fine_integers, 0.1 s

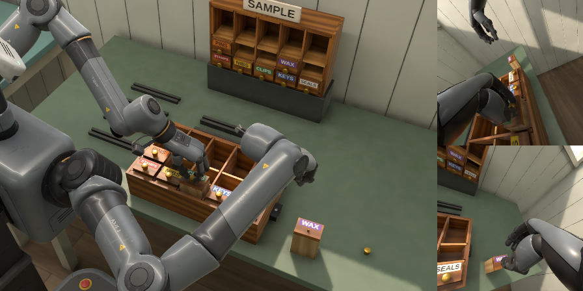R 395 -530 258, -1 1 -100, 90 -45 -1, 25, tips 17 26 124, 25 68 125, 6 67 125, -13 40 66. L 338 -277 160, -1 -6 -100, -43 90 -5, 6, tips 17 -35 123, 25 -59 125, 6 -57 124, -14 -42 56. Base. Camera -298 -806 1164, 56 39 -73, 57 -82 0
39536,-53005,25846,-26636,-16495,52,2468,1669,2617,12376,2538,6752,12493,560,6719,12464,-1311,4020,6641,33824,-27707,16048,6794,-30436,909,635,1670,-3522,12283,2459,-5922,12491,560,-5693,12431,-1353,-4249,5637,0,0,0

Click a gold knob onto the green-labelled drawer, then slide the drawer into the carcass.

39523,-52995,25845,-26637,-16495,53,2462,1663,2583,12393,2561,6745,12496,560,6765,12479,-1329,4012,6615,33854,-27751,13877,6798,-30428,941,0,2116,-6023,11185,2309,-4070,11688,560,-4686,11964,-1342,-4253,5629,-2,5,-3
